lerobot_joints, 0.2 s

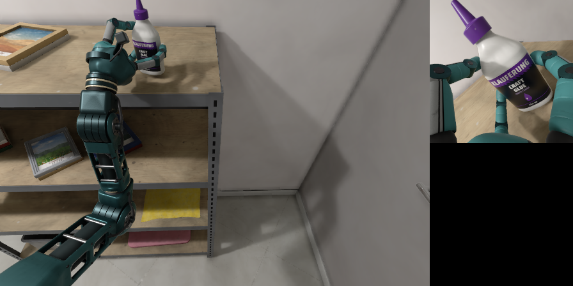R joints 64 52 119 16 -42 147, 353 -528 485, 37 -93 5, -34 -19 -92, 71, tips 0 -38 151, 48 28 152, -32 19 151. Torso joints 599. Camera -159 -224 730, 45 -52 -73, -74 -67 3
{"j1.pos": 63.5, "j2.pos": 52.2, "j3.pos": 119.2, "j4.pos": 16.2, "j5.pos": -42.5, "j6.pos": 146.9, "grip.pos": 48, "thumb_x.pos": 0.0, "thumb_y.pos": -38.2, "thumb_z.pos": 151.4, "index_x.pos": 47.9, "index_y.pos": 27.7, "index_z.pos": 152.1, "middle_x.pos": -32.3, "middle_y.pos": 18.7, "middle_z.pos": 151.2, "t1.pos": 598.9}

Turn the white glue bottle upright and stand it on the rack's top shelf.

{"j1.pos": 63.5, "j2.pos": 50.9, "j3.pos": 119.9, "j4.pos": 15.7, "j5.pos": -42.0, "j6.pos": 147.7, "grip.pos": 38, "thumb_x.pos": 1.0, "thumb_y.pos": -26.5, "thumb_z.pos": 148.4, "index_x.pos": 27.5, "index_y.pos": 4.4, "index_z.pos": 147.2, "middle_x.pos": -21.3, "middle_y.pos": 15.7, "middle_z.pos": 148.2, "t1.pos": 599.0}
